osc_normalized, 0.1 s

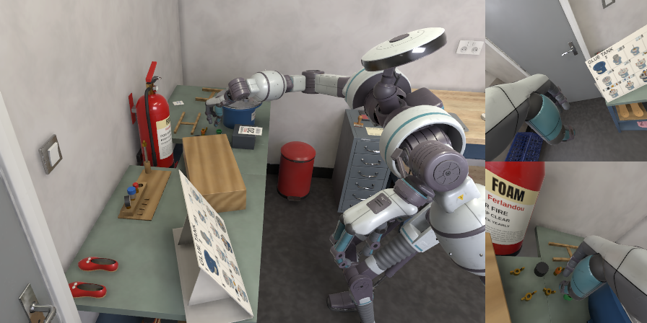R 717 -530 105, 9 -7 -99, 71 -70 11, 3, tips 22 41 153, 24 74 154, 9 54 93. L 416 593 383, 0 0 -100, -97 -26 0, 40, tips 21 -27 153, 30 -88 155, 6 -88 154. Base. Camera 721 1152 1006, -8 -83 -56, -100 7 3

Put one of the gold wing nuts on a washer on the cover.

[-0.004, -0.014, -0.065, 0.000, 0.000, 0.000, 0.95, 0.000, 0.000, 0.000, 0.000, 0.000, 0.000, 0.000, 0.000, 0.000, 0.000, 0.000, 0.000, 0.000, 0.000, 0.000, 0.32, 0.000, 0.000, 0.000, 0.000, 0.000, 0.000, 0.000, 0.000, 0.000, 0.000, 0.000, 0.000]
